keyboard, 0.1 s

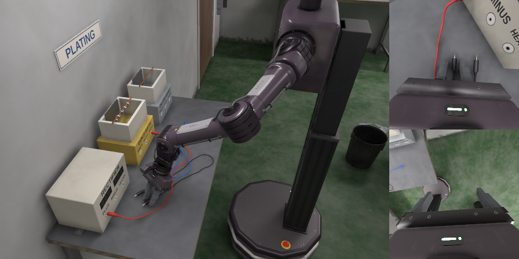R 133 479 1589, 0 100 0, 32 0 95, 110. L -179 908 729, -38 87 -32, -65 0 76, 28. Base. Camera 925, -1 62 78, 100 1 0

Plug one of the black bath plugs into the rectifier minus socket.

L> x28
